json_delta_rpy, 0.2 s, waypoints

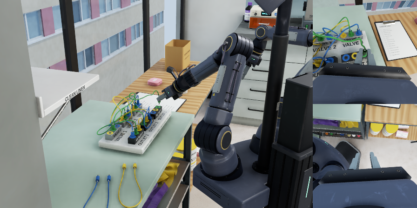R 332 -240 211, 26 26 -93, 71 -71 0, 30. L 532 95 108, 73 25 -63, 32 -95 0, 12. Base. Camera -785 1046 788, 75 -53 -40, -58 -82 -1

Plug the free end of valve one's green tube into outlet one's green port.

{"right": {"position": {"x": 0.0, "y": 0.2, "z": 0.0}, "rotation": {"roll": 0.1, "pitch": 0.0, "yaw": 0.0}}, "left": {"position": {"x": 3.7, "y": 2.2, "z": -3.8}, "rotation": {"roll": 0.2, "pitch": -0.4, "yaw": -0.5}, "grip": 0.00}, "base": {"forward": -0.1, "left": 0.1, "turn_left": 0.0}}
